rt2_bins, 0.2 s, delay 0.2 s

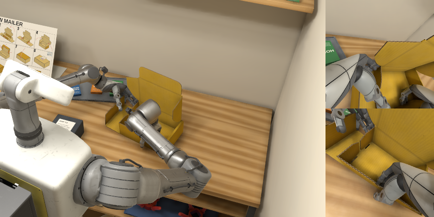R 617 -36 824, -34 10 -94, 94 -3 -34, 18, tips 16 33 134, 25 67 136, 6 67 135, -12 70 132. L 727 103 897, -32 -80 -50, -92 14 37, 104, tips 9 10 133, 25 -114 134, 7 -113 135, -10 -115 130. Base. Camera -461 -587 2111, 68 30 -67, 45 -89 6

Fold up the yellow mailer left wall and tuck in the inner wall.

0 128 128 128 128 128 128 161 128 128 128 128 128 128 128 129 128 128 128 128 128 123 122 127 125 138 0 128 128 128 128 126 128 128 128 128 128 129 129 128 128 128
